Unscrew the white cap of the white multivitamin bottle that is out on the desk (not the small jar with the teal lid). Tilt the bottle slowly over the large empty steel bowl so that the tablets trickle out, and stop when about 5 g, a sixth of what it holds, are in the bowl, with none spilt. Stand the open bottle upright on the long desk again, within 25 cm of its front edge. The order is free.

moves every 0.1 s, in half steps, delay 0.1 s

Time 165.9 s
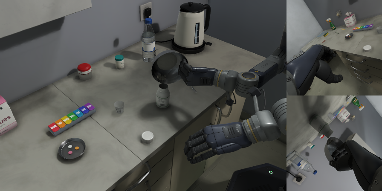C540 R534640456461500592409512461000t516539625i522554625m504551624r487550622l473554609e635642470 L535645363465593513593533514065t515493625i521414626m503413626r488413622l472411609e644646348

R503500500
hold
hold
hold
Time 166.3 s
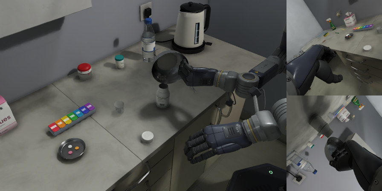C540 R534640456461499592409512461000t516539625i522554625m504551624r487550622l473554609e635642470 L535645363465593513593533514065t515493625i521414626m503413626r488413622l472411609e644646348

hold
R502498501497500500500
R500498503494500500500
R500498503494500500500
R500498503492500501500
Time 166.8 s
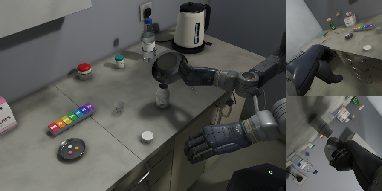C540 R534640456461501592409511461000t516539625i522554625m504551624r487550622l473554609e635642470 L535645362465593513593533514065t515493625i521414626m503413626r488413622l472411609e644646348

R499498504490500502500
R499500504490500499500
R499500504490500499500
R500498503490500499500
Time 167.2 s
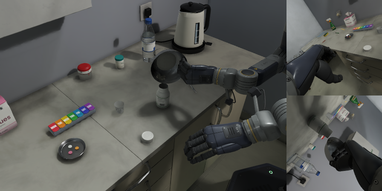C540 R533640457461508592409508460000t516539625i522554625m504551624r487550622l473554609e635642470 L535645363465593513593533514065t515493625i521414626m503413626r488413622l472411609e644646348

R500498503492500501500
R499500502492500503500
R499502502495500506500
R500504500496502507500
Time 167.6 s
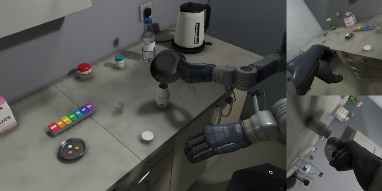C540 R533641457461514591408505460000t516539625i522554625m504551624r487550622l473554609e636642469 L535645363465593513593533514065t515493625i521414626m503413626r488413622l472411609e644646348

R500504497498502509500
R500504497498502511500
R500504497499502513500
R498504499499502510500
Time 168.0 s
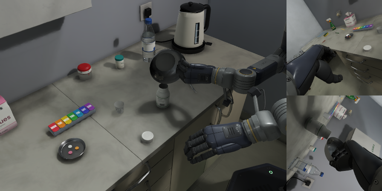C540 R532642457461514591408498461000t516539625i522554625m504551624r487550622l473554609e636642470 L535645363465593513593533514065t515493625i521414626m503413626r488413622l472411609e644646348

R498504499499500510500
R498504499498502511500
R500504497498502511500
R501502498499502510500
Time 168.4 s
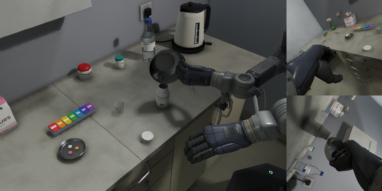C540 R532643457462511592408491462000t516539625i522554625m504551624r487550622l473554609e635642469 L535645363465593513593533514065t515493625i521414626m503413626r488413622l472411609e644646348

R501502498499500507500
R500502500499500504500
R500500500500502503500
hold
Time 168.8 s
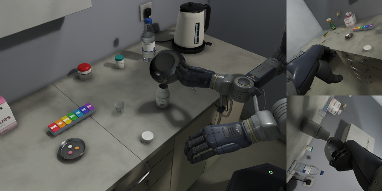C540 R531644457462510592408486463000t516539625i522554625m504551624r488550622l473554609e635642469 L535645363465593513593533514065t515493625i521414626m503413626r488413622l472411609e644646348

hold
hold
hold
hold
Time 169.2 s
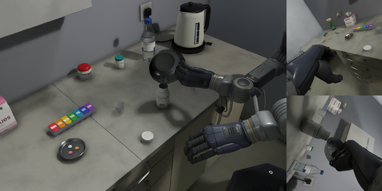C540 R531644457462510592408485464000t516539625i522554625m504551624r488550622l473554609e635642469 L535645362465593513593533514065t515493625i521414626m503413626r488413622l472411609e644646348

hold
Rt497520492i498488495l500499500
hold
hold
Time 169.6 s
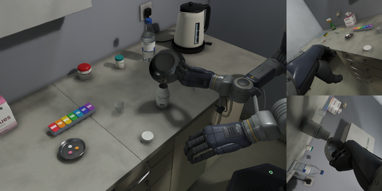C540 R531644457462510592408485464000t516539625i521554625m504551624r488550622l473554609e635642469 L535645362465593513593533514065t515493625i521414626m503413626r488413622l472411609e644646348

hold
hold
hold
hold
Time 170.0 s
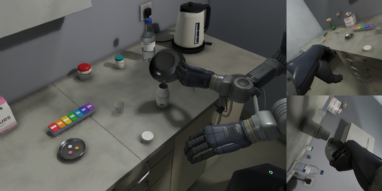C540 R531644457462510592408485464000t515539625i519554625m504551624r488549621l473553609e635642469 L535645363465593513593533514065t515493625i521414626m503413626r488413622l472411609e644646348

R503498500500498500500
R503496500500498497500
R500494500501498493500
R499490502502498489500
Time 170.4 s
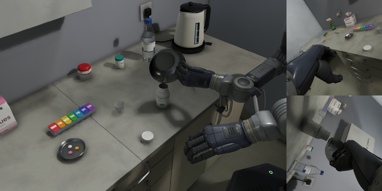C540 R531644457462510592408486463000t515539625i519554625m504551624r488549621l473553609e635642469 L535645363465593513593533514065t515493625i521414626m503413626r488413622l472411609e644646348

R499488502502496486500
R500488500500494484500
R500488500502494483500
R499488502502496483500
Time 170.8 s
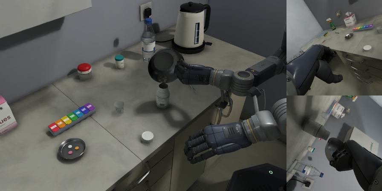C540 R530642457460514591408496460000t515539625i519554625m504551624r488549621l473553609e636642469 L535645362465593513593533514065t515493625i521414626m503413626r488413622l472411609e644646348

R496486502502496483500
R497486500502496483500
R497488500503496481500
R496488502503496481500
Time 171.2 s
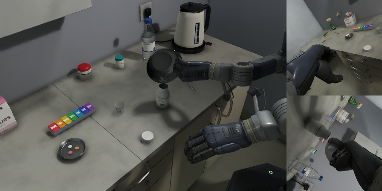C540 R529640457459518590410509457000t515539625i519554625m504551624r488549621l473553609e635643466 L535645363465593513593533514065t515493625i521414626m503413626r488413622l472411609e644646348

R496488502502496483500
R497488500503496484500
R497488500504496483500
R496488502503496481500
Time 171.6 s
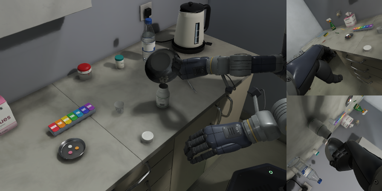C540 R528638458460522589414523455000t515539625i519554625m504551624r488549621l473553609e633644460 L535645363465593513593533514065t515493625i521414626m503413626r488413622l472411609e644646348

R496488502502496483500
R496488499502498483500
R496488499503498481500t497521492r501495497l500499499
R493488499503496481500
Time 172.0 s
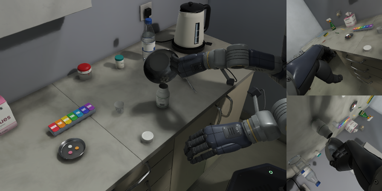C540 R527636458461526588419535453000t515539625i519554625m504551624r488549621l473553609e629646452 L535645363465593513593533514065t515493625i521414626m503413626r488413622l472411609e644646348

R493488502503496484500
R494490500503496484500
R496490499503496484500
R496490499501498487500
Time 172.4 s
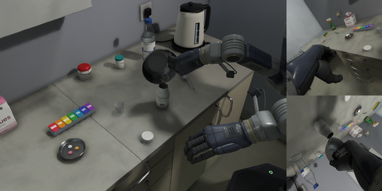C540 R525634458462529588426547452000t515540625i519554625m504551624r488549621l473552609e623646442 L535645362465593513593533514065t515493625i521414626m503413626r488413622l472411609e644646348

R497492500502500491500t497520491i501487494r501496498l499501500
R500496500501500496500
hold
R502498501500500500500i499489496
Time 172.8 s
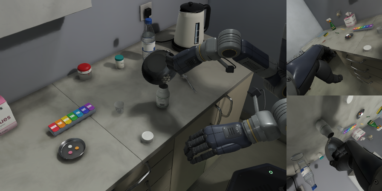C540 R524633458463531588430553452000t515539625i521554625m504551624r488550621l472554609e619645436 L535645362465593513593533514065t515493625i521414626m503413626r488413622l472411609e644646348

hold
hold
hold
hold
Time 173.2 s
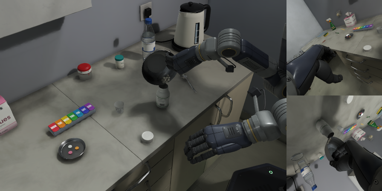C540 R524633458463531588430553452000t515539625i520554625m504551624r488550621l472554609e619645436 L535645362465593513593533514065t515493625i521414626m503413626r488413622l472411609e644646348

Rr501496498l501499500
hold
hold
hold
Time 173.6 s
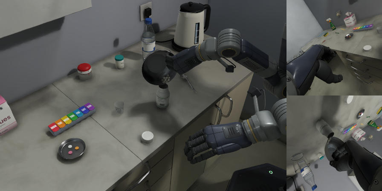C540 R524633458463531588430553452000t515539625i520554625m504551624r488550621l473554609e619645436 L535645362465593513593533514065t515493625i521414626m503413626r488413622l472411609e644646348

hold
hold
R501498498501500498500
R500496497503500497500
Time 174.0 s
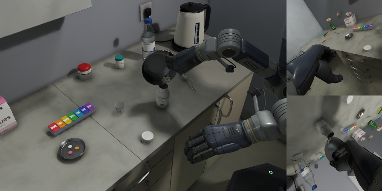C540 R524633458463531588430553452000t515539625i520554625m504551624r488550621l473554609e619645436 L535645362465593513593533514065t515493625i521414626m503413626r488413622l472411609e644646348

R497496497505500497500
R497496497505500497500e491496479
R498496499505500497500
R500496497504500498500
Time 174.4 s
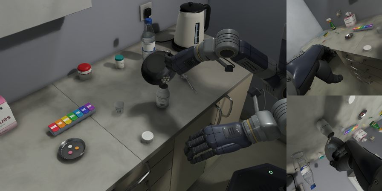C540 R523632457464529589432557454000t515539625i520554625m504551624r488550621l473554609e618645433 L535645362465593513593533514065t515493625i521414626m503413626r488413622l472411609e644646348

hold
R501498498501500498500
hold
R502498501
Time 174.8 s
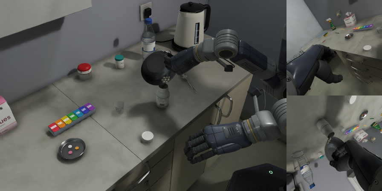C540 R523632457465528589433559455000t515539625i520554625m504551624r488550621l473554609e617644431 L535645362465593513593533514065t515493625i521414626m503413626r488413622l472411609e644646348

Rt498520491r500497498
hold
hold
R503496500
R500496500500500497500
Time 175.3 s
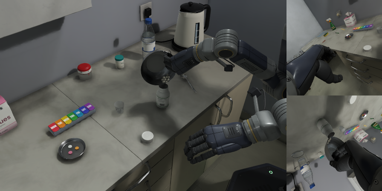C540 R523632457465528589433559455000t515539624i520554625m504551624r488551621l473554609e617644431 L535645362465593513593533514065t515493625i521414626m503413626r488413622l472411609e644646348

R500496500501500496500
R499494502502500494500
R499494502501498493500
R500494500501498493500
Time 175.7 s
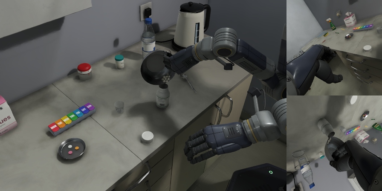C540 R522631457466528590435562456000t515539624i520554625m504551624r488551621l473554609e615643429 L535645362465593513593533514065t515493625i521414626m503413626r488413622l472411609e644646348

R500494500501500493500
R500494500501500493500t499520492r500498499l499499500
R500494500501498493500
R500496500502498491500
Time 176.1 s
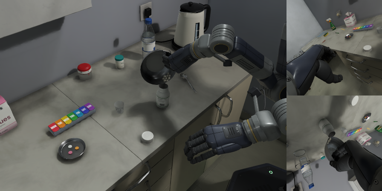C540 R522630458467530589439565455000t515539624i520554625m504551624r488551621l473554609e611642426 L535645362465593513593533514065t515493625i521414626m503413626r488413622l472411609e644646348

R498494499502498491500
R500494500501498493500
R500494500502500494500l501498499
R500496500502500494500
